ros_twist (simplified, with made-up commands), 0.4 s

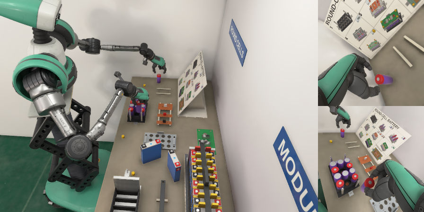R 413 -79 986, -10 23 -97, 93 38 -1, 13, tips 15 28 124, 15 67 125, 6 44 63, -10 43 56, -22 42 51. L 616 344 891, 7 25 -97, -96 26 0, 32, tips 15 -14 125, 15 -79 126, 6 -43 74, -10 -40 66, -21 -39 59. Base. Camera 322 -1040 1785, 16 74 -65, 98 -20 1

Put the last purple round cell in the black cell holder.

right_twist: {linear: {x: 0.018, y: 0.235, z: -0.040}, angular: {x: -0.01, y: 0.01, z: 0.23}}
right_gripper: {position: 0.000}
right_thumb: {thumb_x: 0.000, thumb_y: 0.000, thumb_z: 0.000}
right_index: {index_x: 0.000, index_y: 0.000, index_z: 0.000}
right_middle: {middle_x: 0.000, middle_y: 0.000, middle_z: 0.000}
right_ring: {ring_x: 0.000, ring_y: 0.000, ring_z: 0.000}
right_little: {little_x: 0.000, little_y: 0.000, little_z: 0.000}
left_twist: {linear: {x: 0.000, y: 0.001, z: 0.000}, angular: {x: 0.00, y: 0.00, z: 0.01}}
left_gripper: {position: 0.032}
left_thumb: {thumb_x: 0.000, thumb_y: 0.000, thumb_z: 0.000}
left_index: {index_x: 0.000, index_y: 0.000, index_z: 0.000}
left_middle: {middle_x: 0.000, middle_y: 0.000, middle_z: 0.000}
left_ring: {ring_x: 0.000, ring_y: 0.000, ring_z: 0.000}
left_little: {little_x: 0.000, little_y: 0.000, little_z: 0.000}
cmd_vel: {linear: {x: 0.000, y: 0.000}, angular: {z: 0.000}}
